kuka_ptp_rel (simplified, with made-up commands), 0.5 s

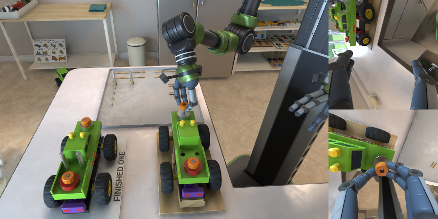R joints -2 12 105 36 -101 120, 531 -145 1103, -2 -5 -100, -26 -96 5, 20, tips 0 -24 145, 12 15 147, -12 13 147. L joints -21 -40 145 0 -100 1, 298 141 1100, 65 -24 -72, -68 25 -69, 126, tips 0 75 145, 12 -74 147, -12 -74 147. Torso joints 831. Base. Camera 965 287 1567, -49 -61 -63, -78 63 0

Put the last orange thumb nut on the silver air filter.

R: PTP_REL {A1 -0.03, A2 -0.45, A3 -1.04, A4 -0.17, A5 1.23, A6 -0.86}
R: GRIP(4.9)
